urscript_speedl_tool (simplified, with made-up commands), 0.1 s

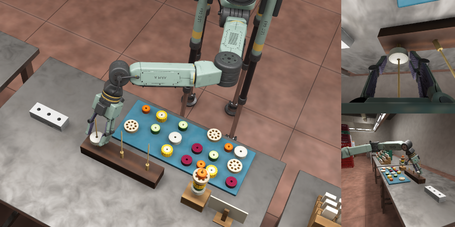R -149 1354 919, -30 86 -41, 81 0 -58, 56. Base. Camera 1457, 6 80 60, 100 -8 0

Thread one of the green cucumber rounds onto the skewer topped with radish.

speedl(in_tool([0.048, 0.001, -0.032, 0.00, 0.00, 0.00]), a=5)
rq_move(135)
set_base([0.000, 0.000, 0.00])
